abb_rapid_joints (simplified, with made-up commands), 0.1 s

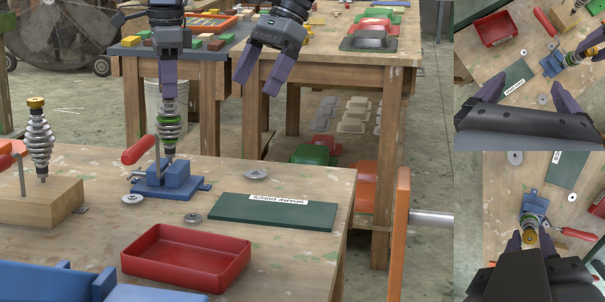R joints 87 22 -113 122 -71 -15 71, 316 -83 200, 0 0 -100, 90 44 0, 38. L joints 71 50 -103 136 -48 -44 -69, 340 92 227, 35 -35 -87, -71 -70 0, 94. Torso joints 627. Base. Camera 1508 345 513, -91 -24 -33, -25 97 0
T_ROB_R: MoveAbsJ [87.3,22.1,-112.8,121.7,-70.6,-14.5,71.4], v10, fine, tool0;
T_ROB_R: g_MoveTo 38.0;
T_ROB_L: MoveAbsJ [71.2,50.1,-102.5,136.4,-47.9,-43.6,-69.3], v10, fine, tool0;
T_ROB_L: g_MoveTo 94.0;
Set_torso [627.4];
Set_base [0.0,0.0,0.0];

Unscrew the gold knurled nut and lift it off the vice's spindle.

T_ROB_R: MoveAbsJ [87.7,21.8,-113.3,121.7,-70.1,-14.4,99.2], v20, fine, tool0;
Set_base [0.1,0.0,0.0];
